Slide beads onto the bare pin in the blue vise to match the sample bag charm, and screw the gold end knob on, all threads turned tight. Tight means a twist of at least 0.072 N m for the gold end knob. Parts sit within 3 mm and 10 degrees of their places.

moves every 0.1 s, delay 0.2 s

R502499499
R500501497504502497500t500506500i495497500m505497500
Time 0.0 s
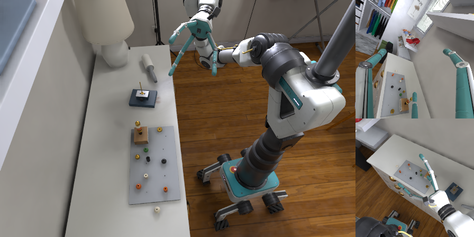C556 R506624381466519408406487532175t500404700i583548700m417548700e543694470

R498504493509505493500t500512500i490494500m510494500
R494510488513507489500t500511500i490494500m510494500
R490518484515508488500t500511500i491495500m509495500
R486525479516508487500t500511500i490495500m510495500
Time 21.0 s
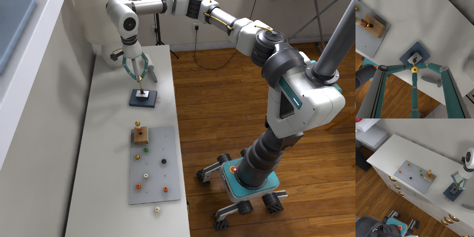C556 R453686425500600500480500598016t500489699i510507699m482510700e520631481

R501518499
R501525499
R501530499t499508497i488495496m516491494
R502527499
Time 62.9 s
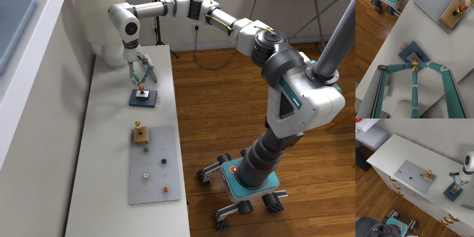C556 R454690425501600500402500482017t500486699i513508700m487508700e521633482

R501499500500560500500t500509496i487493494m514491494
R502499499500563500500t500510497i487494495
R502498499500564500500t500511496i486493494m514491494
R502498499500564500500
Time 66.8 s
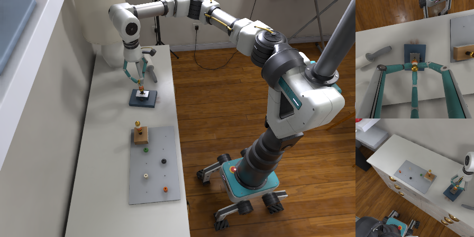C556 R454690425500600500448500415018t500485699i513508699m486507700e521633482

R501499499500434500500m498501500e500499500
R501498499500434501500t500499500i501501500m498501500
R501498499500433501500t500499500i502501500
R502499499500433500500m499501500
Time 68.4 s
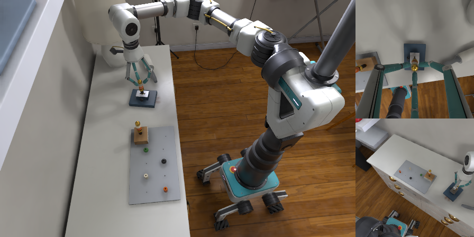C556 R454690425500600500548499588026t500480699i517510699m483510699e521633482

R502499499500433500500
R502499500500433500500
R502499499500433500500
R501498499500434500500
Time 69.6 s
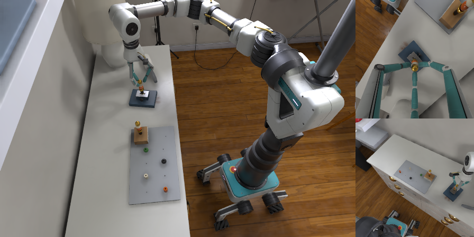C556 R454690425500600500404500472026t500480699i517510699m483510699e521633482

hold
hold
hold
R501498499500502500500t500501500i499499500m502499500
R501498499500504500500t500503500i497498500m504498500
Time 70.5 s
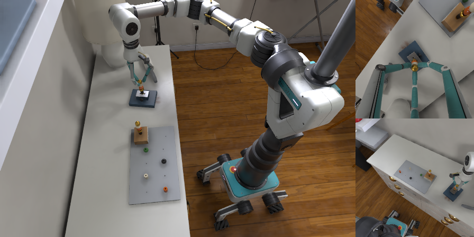C556 R454690425500600500404500472020t500483699i514508699m487508699e521633482

R501498500500540500500t500503501i500501500m499500500
R501499500500554500500t500499501e502498501
R501499500500564500500t500502499i493497498m508495498
R501499499500568500500t500508496i487493495m513492495
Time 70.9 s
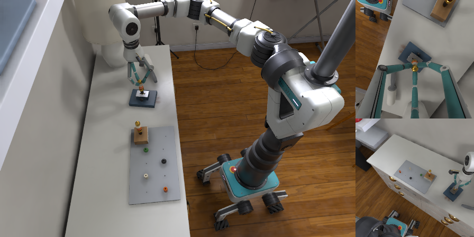C556 R454690425500600500400500507018t500486700i514508700m486509700e521633482

R501499499501569500500t500512496i483491494m516490494
R501498499501569500500i484491494
R501498499500568501500m515492494
R502498499500568501500m515493494e502498502
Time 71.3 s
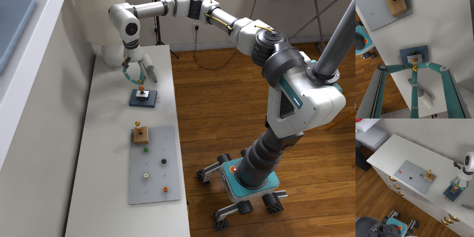C556 R454690425500600500437500578014t500486699i512507699m489506699e521632482

R501498499500569501500
R501498499500569500500
R501498499500569500500
R501498500500569500500
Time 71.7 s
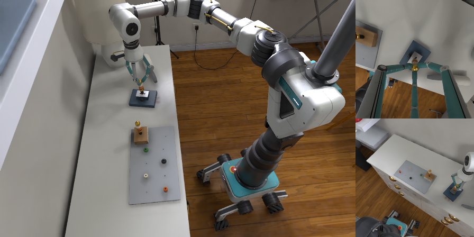C556 R454690425500600500516500599014t500487699i512507699m489506699e521632482

R501498500500569500500
R501498500501569500500
R501498500501569500500e500498500
R501498500501568500500
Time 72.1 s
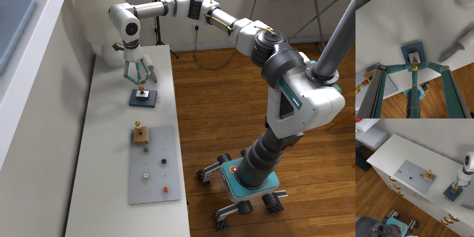C556 R454690425500600500584500554014t500486699i512507699m489506699e521633482

R502498500500568501500
R502498500500569501500
R502498500500569500500
R502498500500569500500
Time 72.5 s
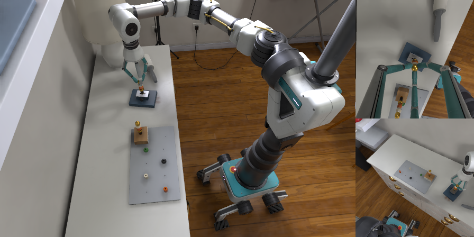C556 R454690425500600500597500474014t500486699i512507699m489506699e521632482

R502498500500569500500
R502498500500569500500t500510496i485490493m515494494e500498500
R502498500500568500500
R502498499500568500500
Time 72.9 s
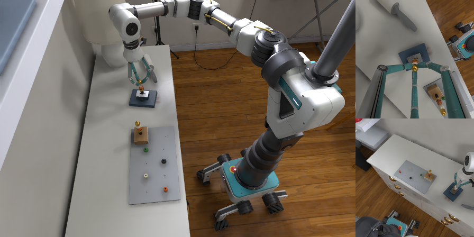C556 R454690425500600500545500411014t500487699i512507699m489506699e521633482

R502498499500568500500
R502498499500565500500
R502498499500546500500
hold
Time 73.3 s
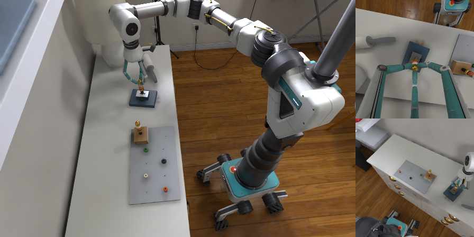C556 R454690425500600500465500406014t500487698i512507699m489507699e521633482

Rt500507498i487492495m513494495
Rt500505499i489493496m510495496
hold
Rt500505499i491495497m508496497
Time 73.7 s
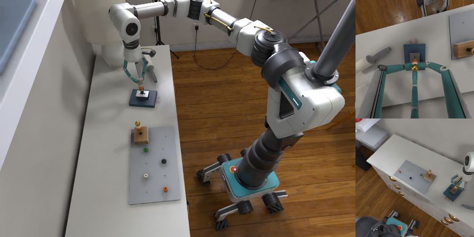C556 R454690425500600500439500421015t500486699i512506699m489507699e521633482

R502498499500497500500t500502499i497498499m503499499
R502498499500492500500t500500499i501500500m500501500
R502498499500474500500t500499500i501500500m499501500
R502498499500455500500t500498500i502501500m499501500
R502498499500442500500t500498500i502501500m499501500e500498500
R501499499500438500500t500498500i502501500m499501500
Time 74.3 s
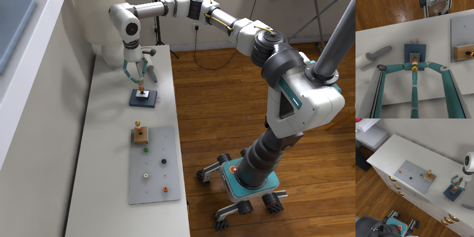C556 R454690425500600500448500415018t500485699i513507699m487507699e521633482

R501498499500437500500
R501499499500437500500t500499500i502501500m498501500
R501499499500437500500t500498501m498501500
R501499500500437500500i501501500
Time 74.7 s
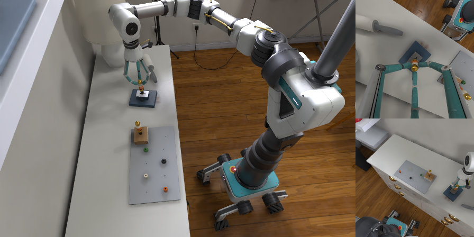C556 R454690425500600500518500402022t500483699i516509699m485509700e521633482

R501498500500436501500e500498500
R502498499500436501500t500499500
R502498499500436501500
R502499499500437500500
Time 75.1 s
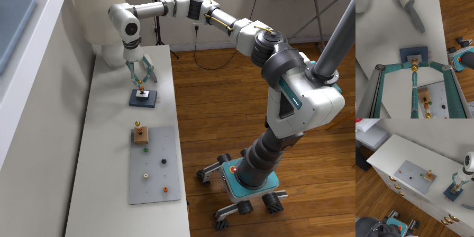C556 R454690425500600500581499442026t500481700i517510699m483510700e521633482

R501499500500437500500
R501499499500437500500
R501498499500436500500
R501498499500436500500e500498500
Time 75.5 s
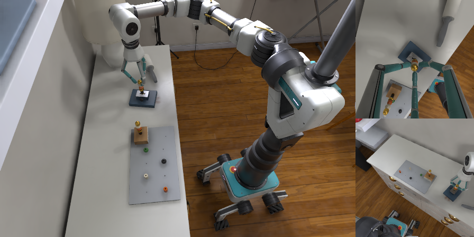C556 R454690425500600500599500515027t500480700i517510699m483510700e521633482

R501498499500436500500
R501498499500437500500
R502499500500437500500
R502499500500436500500
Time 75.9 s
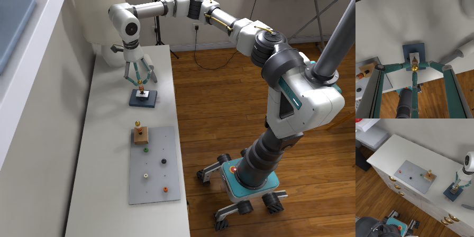C556 R454690425500600500559500580027t500480700i517510699m483510700e521632482

R502499499500436500500
R501498499500436500500
R501498499500437500500e500498500
R501498499500437500500
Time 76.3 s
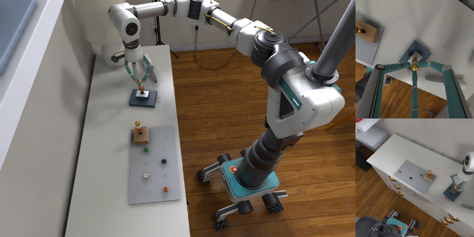C556 R454690425500600500486500599027t500480700i517510699m483510700e521633482

R501498499499437500500
R501499499499440500500
R501499500500458500500
R502499500500478500500
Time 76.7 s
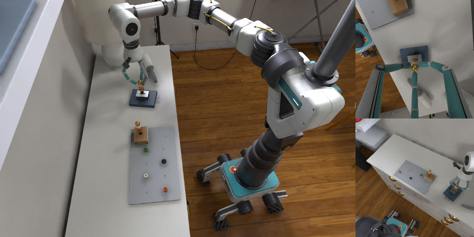C556 R454690425500600500421500561027t500480700i517510699m483510700e521632482

hold
hold
hold
R501498499500502500500t500503500i498499500m503498500
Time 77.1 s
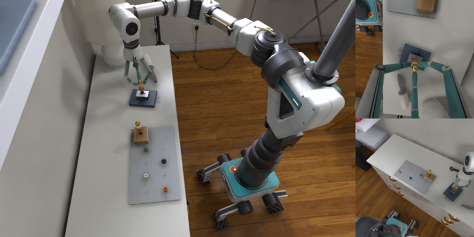C556 R454690425500600500404500528027t500480700i517510699m483510700e521633482

R501498499500505500500t500505500i496498500m505497500
R501498499500508500500t500505500i496498500
R502499499501511500500t500505500i496498500m505497500
R502499499501516500500t500505500i495497500m501500500
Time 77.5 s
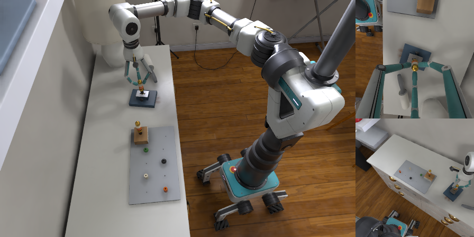C556 R454690425500600500405500530021t500483700i515509699m486508700e521633482

R502499499500524500500t500504499i495497498m505497498
R501499499500539500500t500512495i484491493m516489493
R501499499500554501500t500519491i474486487m526483487e500498500
R501498499500563501500t500515494i479488491m521486491
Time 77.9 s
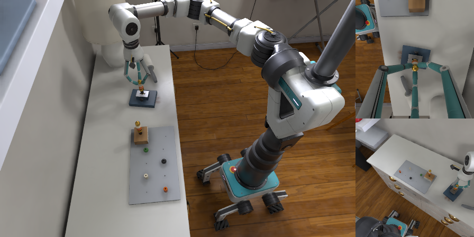C556 R454690425500600500412500547016t500487700i513508700m488508700e521633482

R501498499500566501500t500516494i478488491m521486490
R501498499500567500500t500519493i476486489m524484488
R501498499500567500500t500521492i473485488m526482487
R501498499500567500500t500522492i472484487m527481486
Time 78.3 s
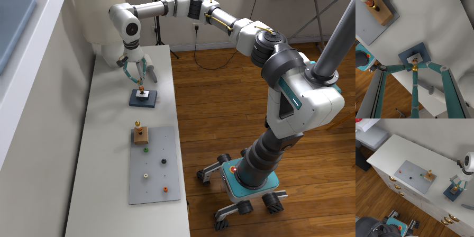C556 R454690425500600500463500593013t500487699i512507699m490507699e521632482

R502498500500567500500e500498500
R502498500500567500500
R502498499501567500500
R502498499501567501500
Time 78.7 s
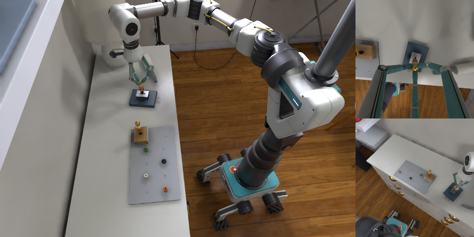C556 R454690425500600500542500591013t500488699i511507699m490507699e521633482

R502498499501567500500
R502498500500567500500
R502498500500567500500
R502498500500567500500e500498500
